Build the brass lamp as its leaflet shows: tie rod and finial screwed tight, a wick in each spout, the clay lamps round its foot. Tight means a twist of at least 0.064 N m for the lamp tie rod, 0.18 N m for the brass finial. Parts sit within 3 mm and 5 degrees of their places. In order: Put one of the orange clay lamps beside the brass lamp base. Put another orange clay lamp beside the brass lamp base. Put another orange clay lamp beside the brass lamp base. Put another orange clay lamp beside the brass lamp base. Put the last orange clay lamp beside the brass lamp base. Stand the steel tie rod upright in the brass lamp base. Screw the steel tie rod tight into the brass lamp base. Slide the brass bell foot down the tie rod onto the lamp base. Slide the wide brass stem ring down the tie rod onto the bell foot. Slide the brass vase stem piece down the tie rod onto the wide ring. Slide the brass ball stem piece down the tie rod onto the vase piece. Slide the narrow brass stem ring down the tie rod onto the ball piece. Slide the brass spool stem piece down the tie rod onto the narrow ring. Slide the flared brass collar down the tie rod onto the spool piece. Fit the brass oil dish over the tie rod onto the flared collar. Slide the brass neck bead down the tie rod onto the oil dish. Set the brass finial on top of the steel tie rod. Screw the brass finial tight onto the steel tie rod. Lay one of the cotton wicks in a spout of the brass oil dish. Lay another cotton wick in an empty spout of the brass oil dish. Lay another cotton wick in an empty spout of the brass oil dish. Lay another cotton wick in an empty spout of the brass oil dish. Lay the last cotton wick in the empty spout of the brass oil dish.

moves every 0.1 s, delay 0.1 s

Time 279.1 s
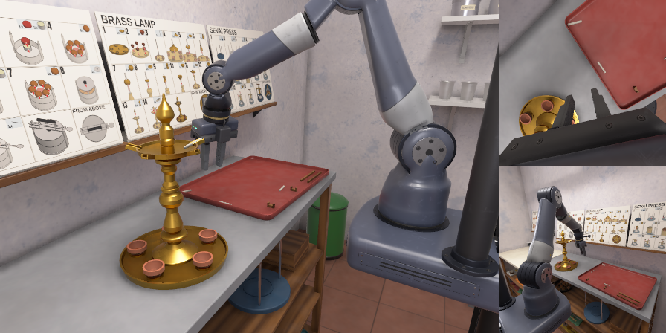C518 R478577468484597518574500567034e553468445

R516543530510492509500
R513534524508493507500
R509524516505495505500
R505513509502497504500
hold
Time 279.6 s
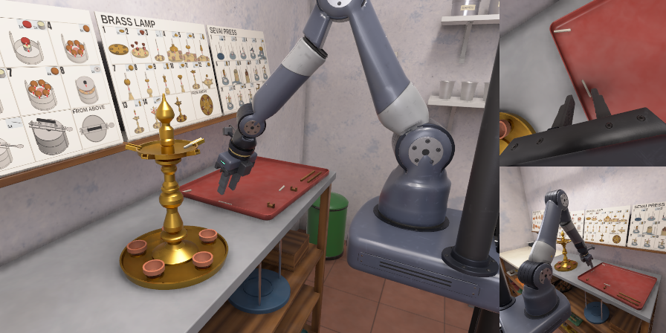C518 R484595480469591527565499576034e548471450

R501500501
hold
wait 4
R500500500
hold
hold
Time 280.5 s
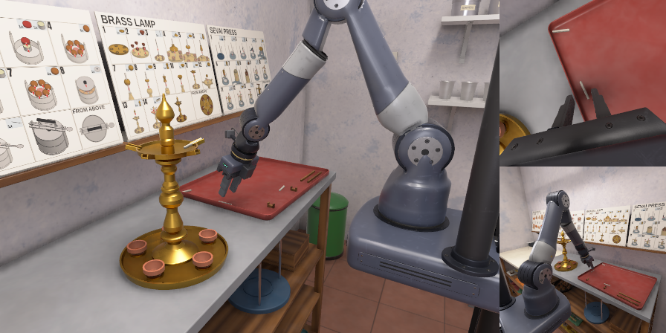C518 R484596481468591527564500577034e548472451

hold
R501499500500500500482
hold
hold
hold
hold
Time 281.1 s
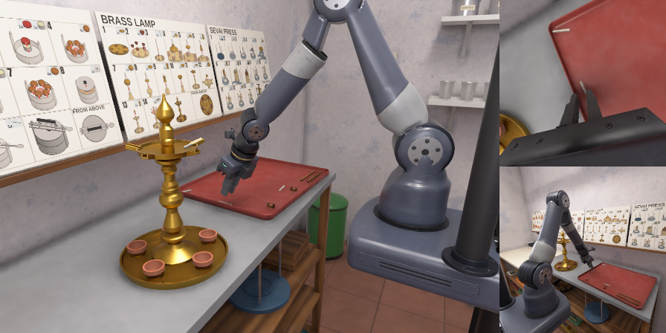C518 R484596481468591527564500577016e548472450

hold
R499502502500501500500
R495506506500503500500
R491511511500504500500
R488516514500505500500
R491517511500505500500
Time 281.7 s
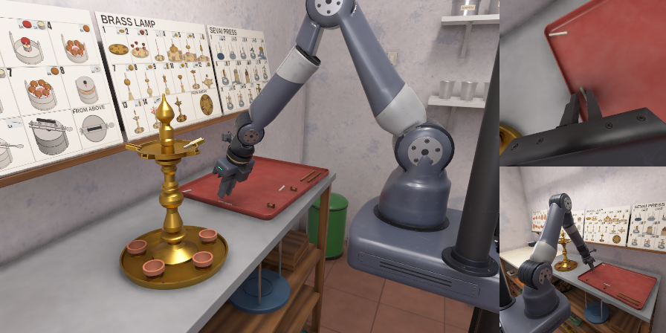C518 R480601485469591529569500573016e542476453

R495514506
R498508502
R500503501
hold
R501500500
R501500500500500500484
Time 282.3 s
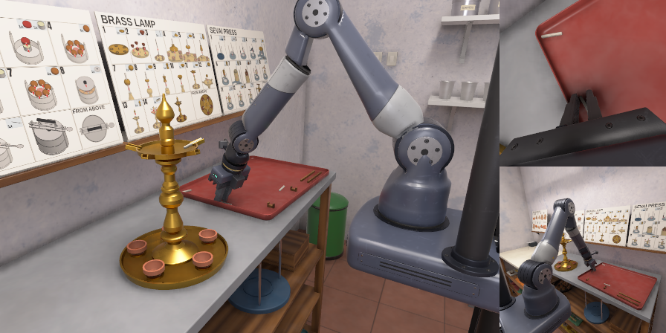C518 R479605486470591529570500571016e538479455

hold
hold
hold
hold
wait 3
R501492499
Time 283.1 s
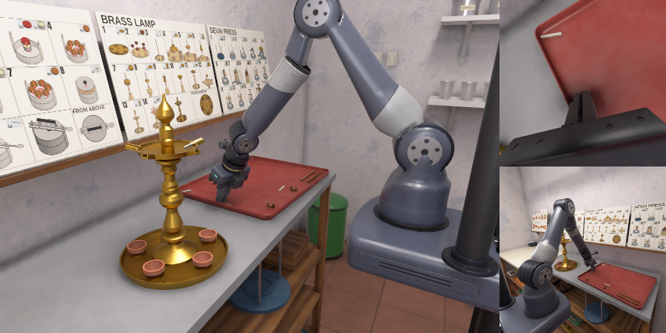C518 R479605486470591530570500571005e539479454

R501482497
R502467490
R502456481499499499500
R503451472499498498500
R503451465498497498500
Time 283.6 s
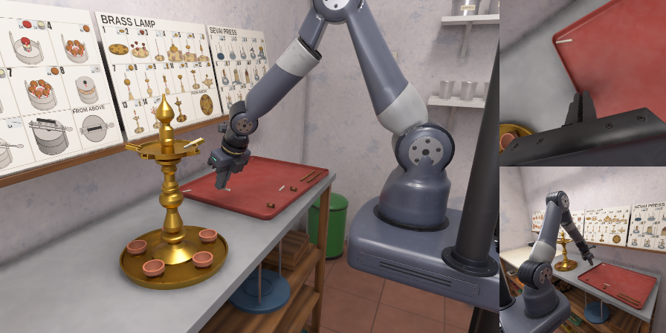C518 R479590480471591529570500572005e547472450

R504450462498497498500
R504450463498497498500
R503450463498497498500
R503450463498497498500
R503451463497498498500
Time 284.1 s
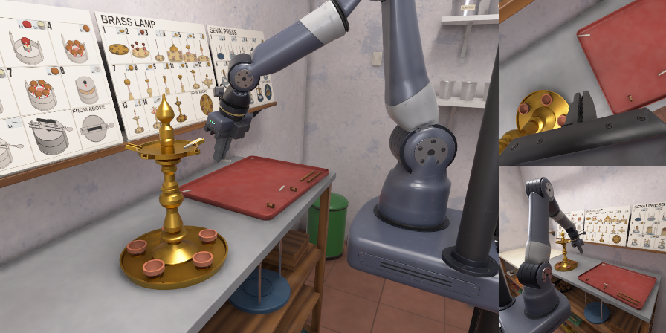C518 R481560458472593524565499576005e569460437

R502451461497498498500
R498457456497497497500
R493464451497497496500
R488476447496497495500
R483487445495496494500
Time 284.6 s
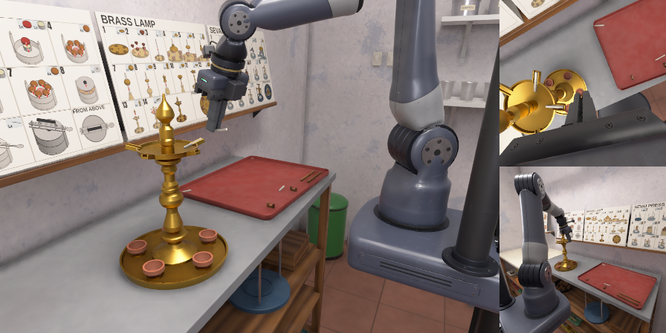C518 R478539433477596518561500579005e573459432

R479498445494496493500
R479506451495497493500
R484507465496498495500
R490505477
R496501491
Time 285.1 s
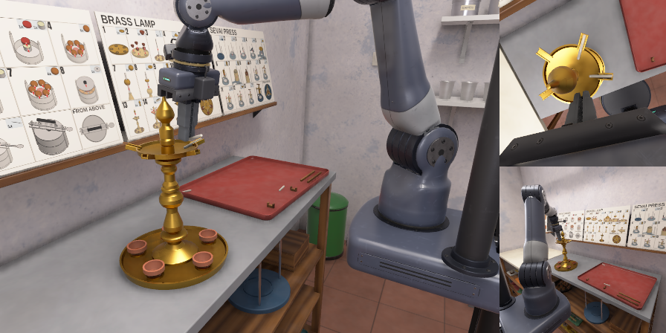C518 R469540411486599510557499582005e559465426

R499500498499500500500
hold
hold
R499505503
R497511504
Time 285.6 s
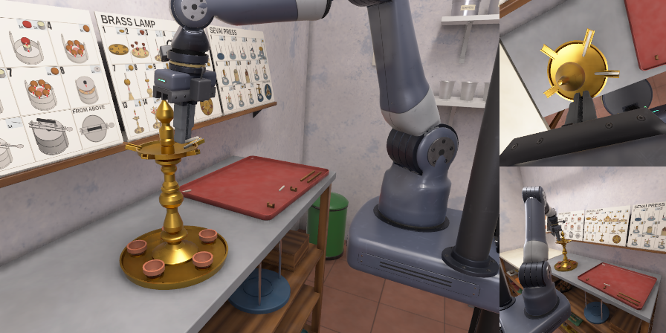C518 R468541409487599509557500582005e557466425

R497513503
R499511502
hold
R501501501
hold
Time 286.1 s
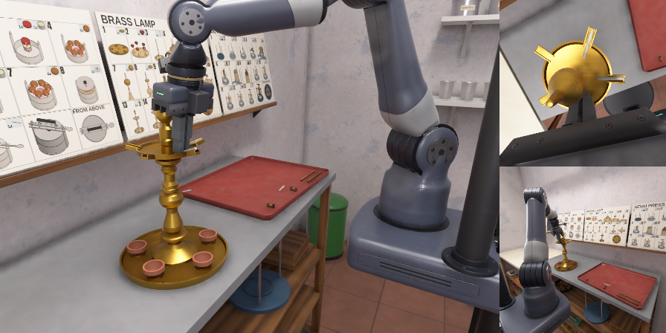C518 R467546410487599509557500582005e555467425

hold
R501499501500500500514
R501499501500500500508
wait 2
R501498500
R504492498
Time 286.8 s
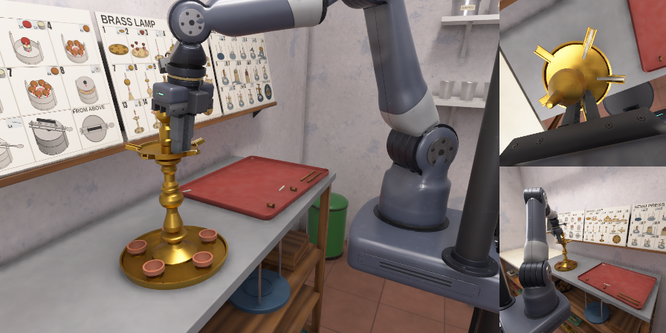C518 R467546410487599509557500582013e555467425

R510485498
R524479501501504501500
R537478507501509502521
R546489519501513502500
R547504530502516502500
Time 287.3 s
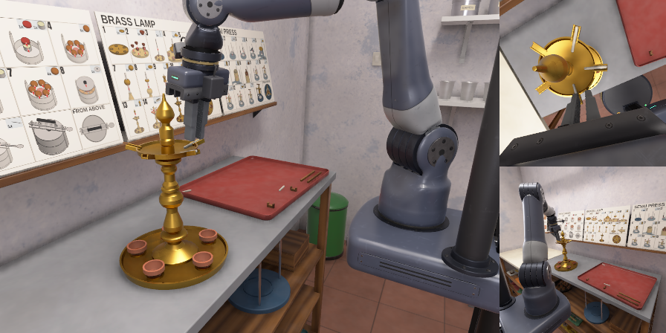C518 R476538411486598511562500578017e565462427

R539517540503518502500
R531526548503520502500
R525531552503520502500
R521531551503518501500
R519531552504518501500
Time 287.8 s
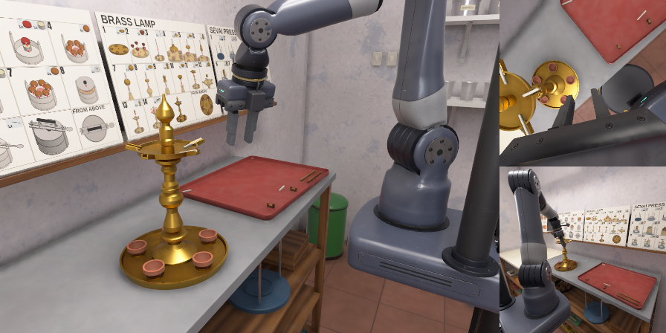C518 R496548433487597520585501553034e581458433

R520532552504519501500
R520532552504519501500
R519531551504518501500
R520532552504518501500
R520532552504518501500
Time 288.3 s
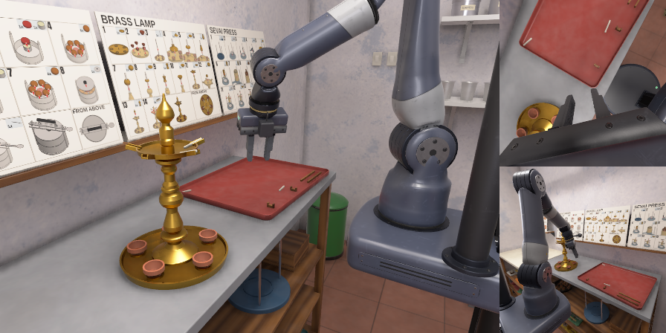C518 R507565461494595530598500521034e578458437

R520533553505519500500
R520532552505519499500
R520532552504519500500
R520531551504518500500
R519530550504517499500
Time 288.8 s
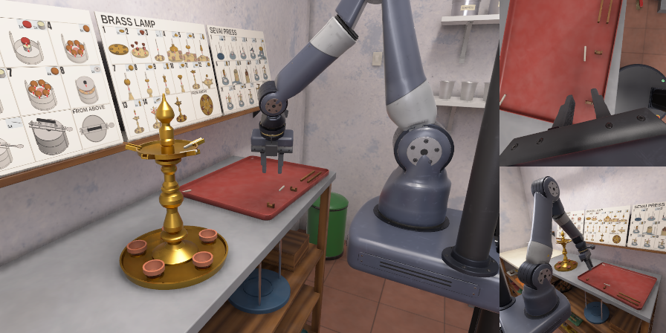C518 R518583488505593536599500485034e565463447

R517527545504516499500
R513521534503512499500
R508513521502507499500
R504505510502503500500
R501501503
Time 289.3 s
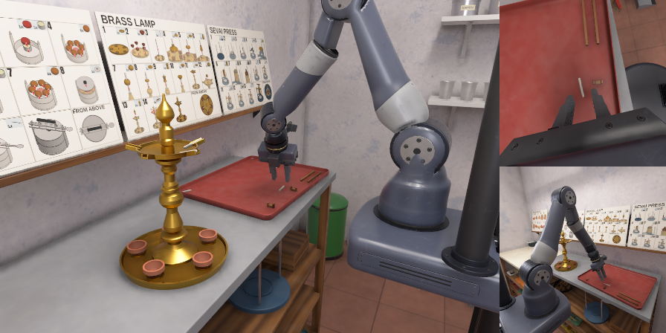C518 R526596508517591538592499461034e555471461

hold
hold
R500500501500500500485
hold
hold
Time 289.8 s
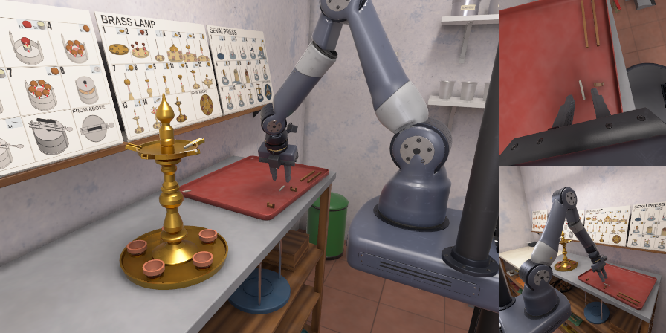C518 R526597509517591539592500460034e554471462

hold
hold
R502503505500501500500
R505508512
R507513517500502500500
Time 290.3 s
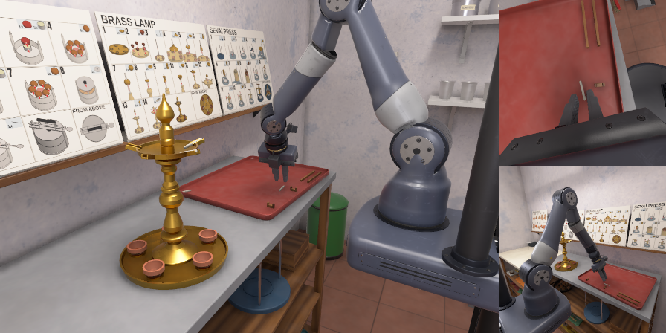C518 R527598511517591539591500460019e553472464

R507516518
R505516513500501500500
R503512505
R501506501
hold
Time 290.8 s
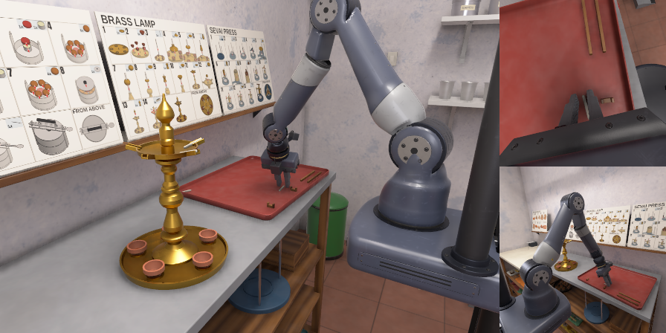C518 R529605517518591538591500458019e550477470

hold
R501501500500500500481
hold
hold
hold
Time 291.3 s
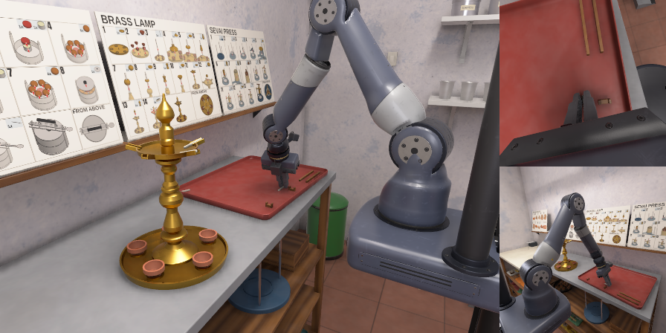C518 R529605517518591538591500458005e550477470

hold
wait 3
R500493499
R499483496
R495473485
R491467472499499501500
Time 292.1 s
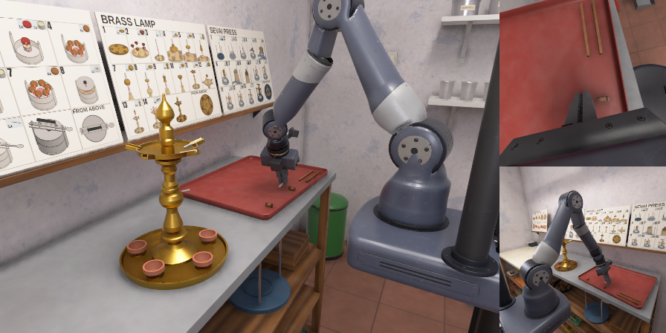C518 R529600516518591538591500458005e552475468

R486468460498498501500
R483470452497498501500
R482473449497499501500
R481472448497499501500
R481472449497498501500
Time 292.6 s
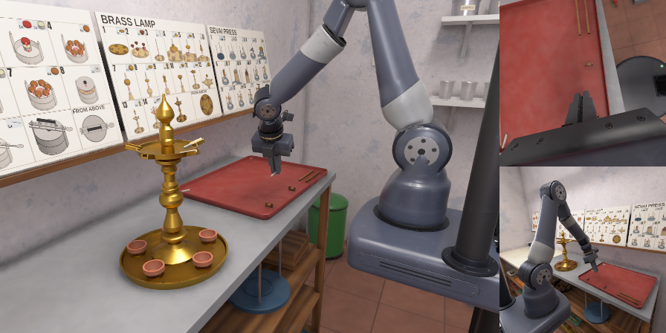C518 R519582490515592536592500461005e562464448

R481471448497498501500
R482472448497498501500
R482473449497498501500
R481472448497499501500
R481472448497499501500
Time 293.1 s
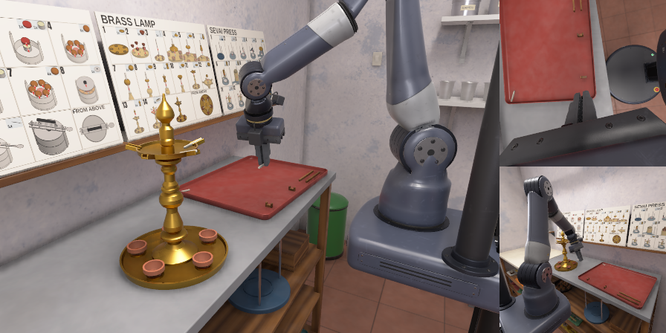C518 R509568464512594533593501464005e568461439

R481471448497498501500
R481472449497498500500
R481472448496498500500
R481472448
R481471448497499501500
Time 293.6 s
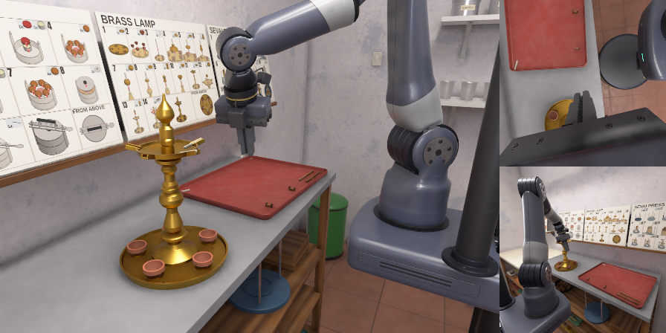C518 R499553436510595529594500467005e569460432

R480472449497498501500
R474474451496498501500
R467478456496498501500
R457484465496498502500
R448491474495499502500
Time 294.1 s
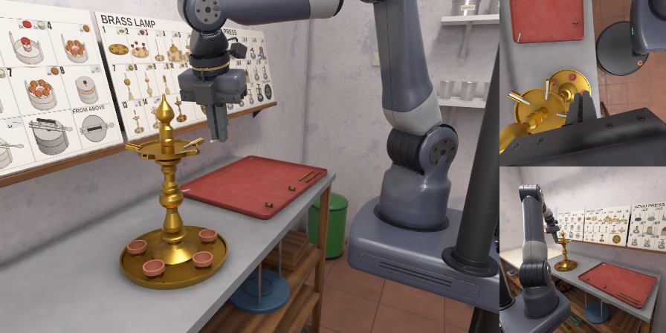C518 R481539408507597523596500471005e556466422

R445500488495500502500
R447506497495500502500
R461506502
R475504503498499501500
R489502503
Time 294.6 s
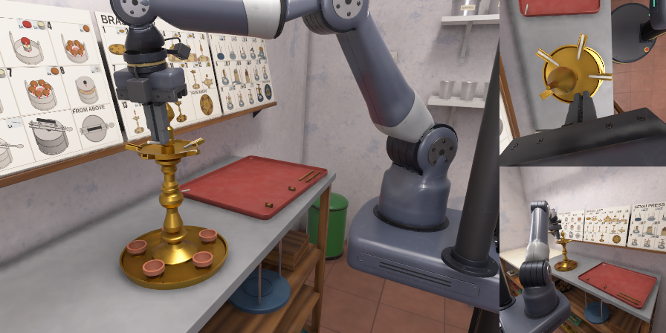C518 R458540405505599516596500471005e537480418

R498500502499500501500
hold
hold
R501506503
R502512505
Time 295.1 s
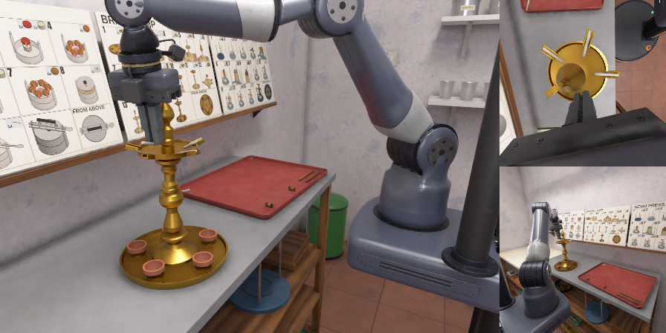C518 R457541405504599515596500471005e536480419

R503512505
R502509503
R501505502
hold
hold
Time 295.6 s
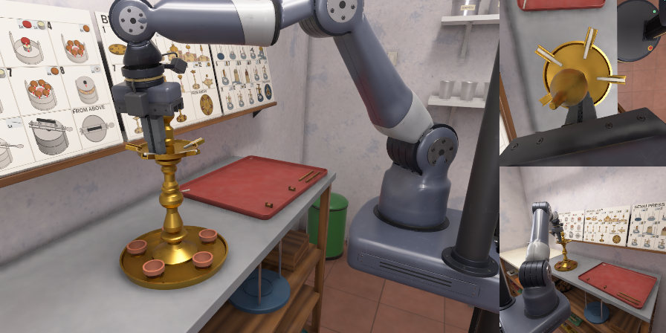C518 R457546407505599515596500471005e537480419

hold
hold
R501499500500500500514
R501499500500500500508
hold
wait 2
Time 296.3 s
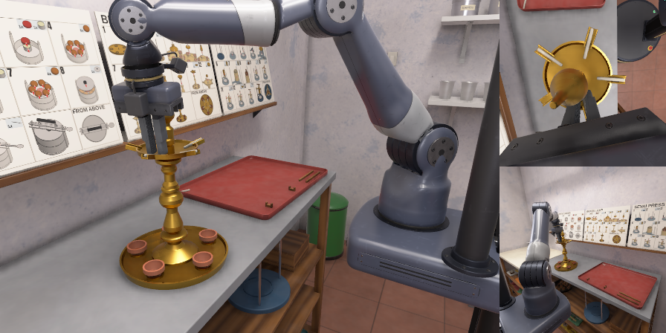C518 R457546407505599516596500471013e536480419

hold
R502498501
R502492501e500493500
R501484501e499485500
R501478500e499480499
R501474500e500480499
R501476500e500480500
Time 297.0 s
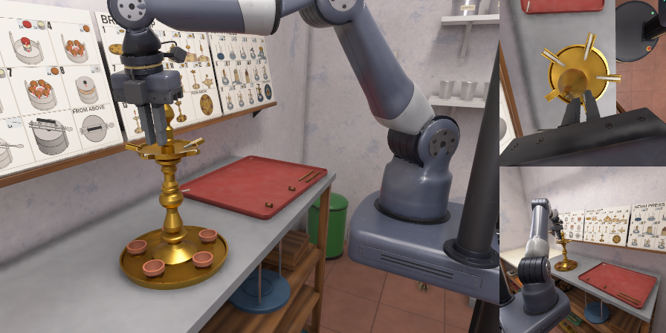C518 R457540407505599516596500471013e537474419

R501478501e500480500
R501479501e499480500
R501478501e500480500
R501481500e500481499
R501480500e500480499
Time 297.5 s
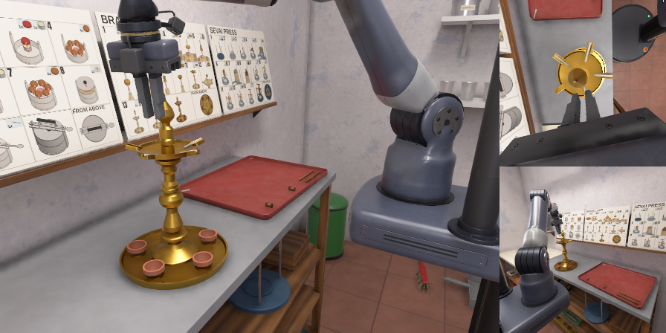C518 R457527407505599516596500471013e537461419

R502479501e500479500
R502481501e500480500
R501488501e499483499
R501495500
hold
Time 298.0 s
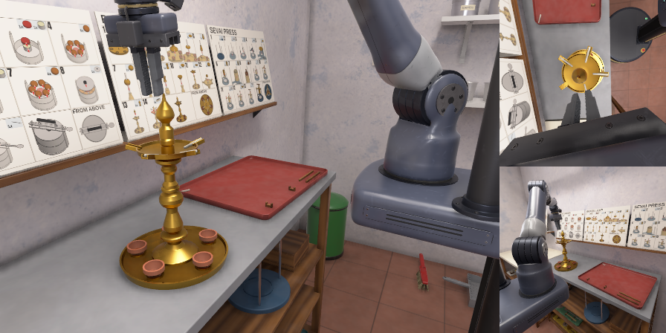C518 R457518407505599516596500471013e537453419

hold
hold
hold
R509501501500501500521
R518504500499503501500
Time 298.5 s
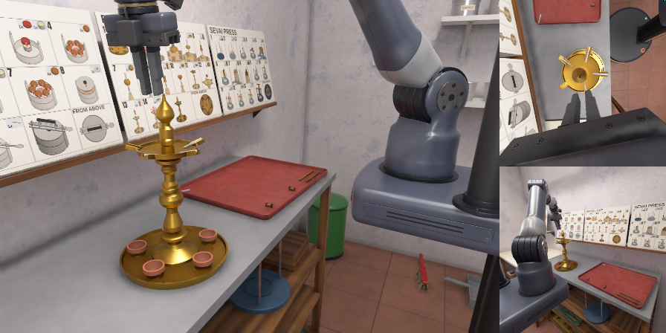C518 R458519407505599516596500471017e538451420

R533510499498506501500
R545515498497508501500
R552521501495509502500
R550525507493510503500
R541532518492511504500
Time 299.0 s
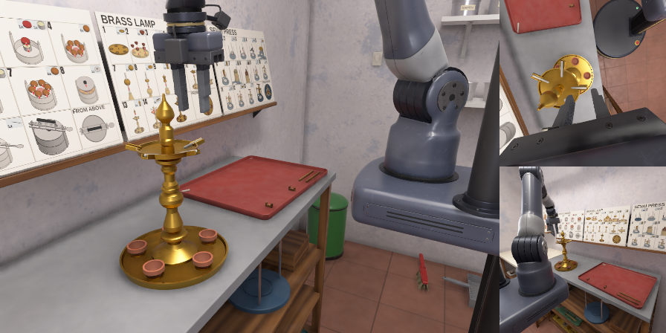C518 R478527407503600509591501459034e552441423

R529538528490512505500
R512540535489511505500
R500540540490509506500
R492539542490508507500
R490538543490508508500
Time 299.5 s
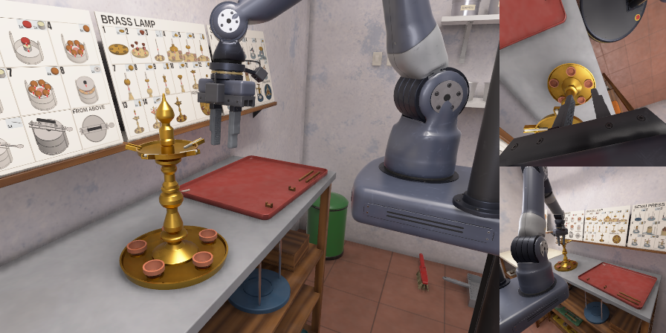C518 R487548424493599491581500442034e559436432

R489538544491509508500
R488536544492508508500
R486535546491508508500
R485532547491508509500
R484529549492508509500
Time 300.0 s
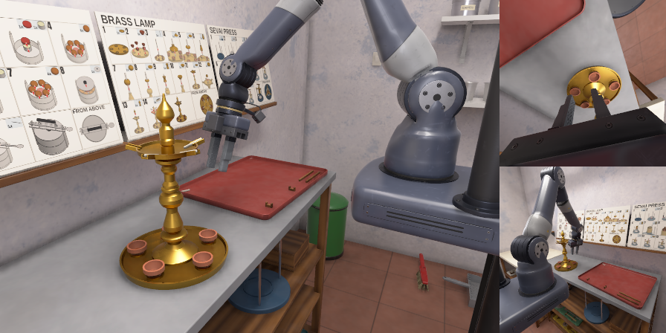C518 R479570450474593474570499428034e543447451

R483527551493508509500
R483523550493508509500
R481521551493508510500
R481519552494507510500
R481519553494507510500
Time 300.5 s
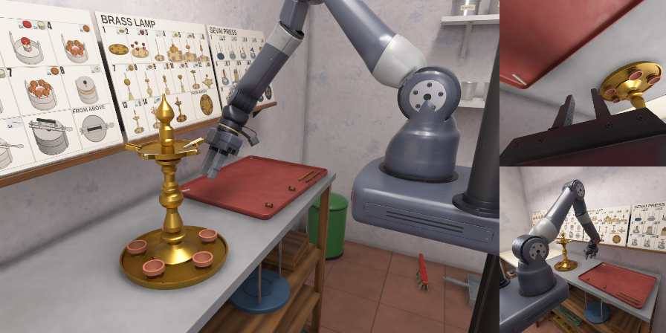C518 R470582476456584468559500419034e536460469

R480518552494507510500
R480518553494507510500
R481517551495507509500
R484515546496507509500
R488511533497505507500
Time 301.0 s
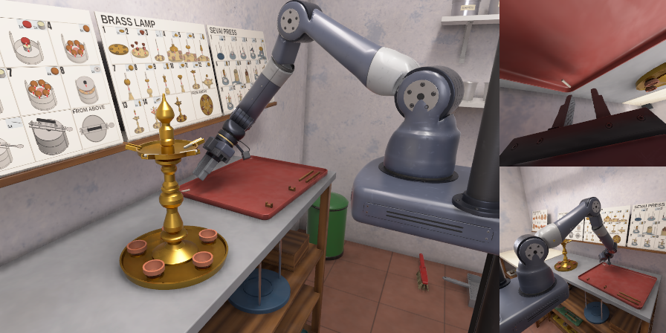C518 R459593504439571466548500412034e533480489

R493506519498503504500
R497501508
hold
R500499500
hold
R500499499500500501480
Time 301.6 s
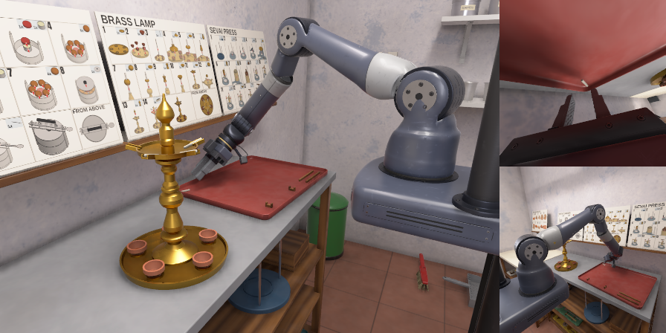C518 R456596512434567467545500411034e534489495

R500500498
R498501497
R494504495
R490507493500499500500
R487511490
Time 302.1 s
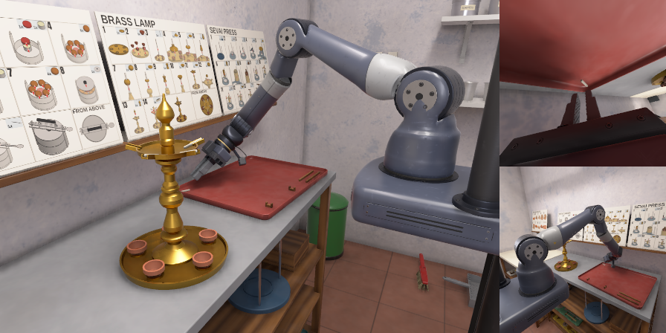C518 R455597511433567467545500411014e532491494

R485515489500498500500
R489514492
R495511496
R499505498
hold
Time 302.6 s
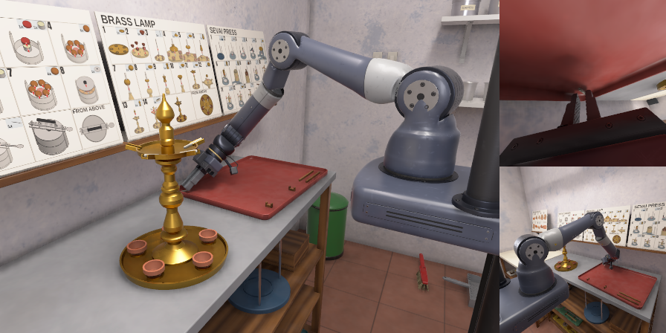C518 R449604507434567465547500412014e528499492

R501499500
R501499500500500500486
hold
hold
hold
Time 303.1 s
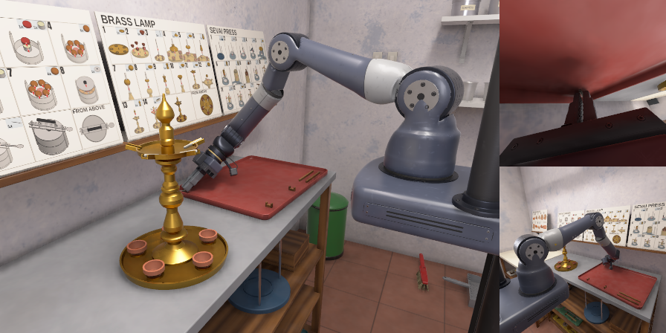C518 R449604507434567465547500412005e528499492

hold
hold
R506495502
R514490503
R526485499
R537483492
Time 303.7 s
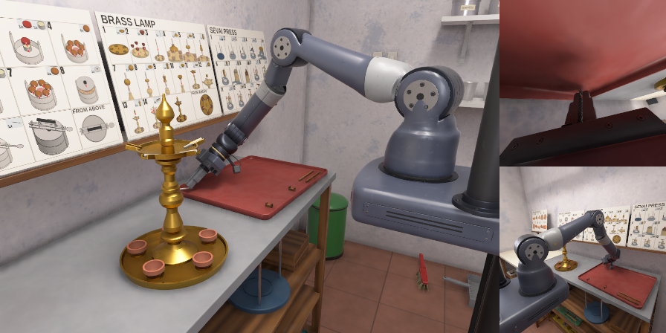C518 R453602507434567465547500412005e529496493

R546483485
R551487480
R552498478
R551507477
R544513480
